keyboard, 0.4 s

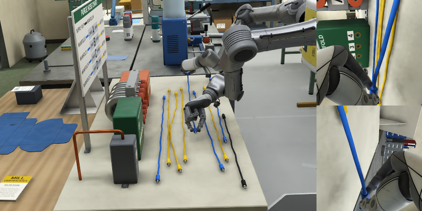R 131 673 2160, 0 58 82, -100 -4 3, 2, tips 16 37 135, 18 62 135, 7 48 68, -11 46 60. L 109 672 1416, -6 57 -82, 100 5 -4, 2, tips 16 -37 134, 17 -61 135, 7 -49 68, -11 -47 60. Base. Camera 724, -2 37 93, 100 5 0

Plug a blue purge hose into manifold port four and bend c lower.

R> d61 r7 s2 x2 thumb 1 3 -1 index 0 -4 -1 L> d62 r6 s1 x2 thumb 0 -3 -2 index 1 3 -1
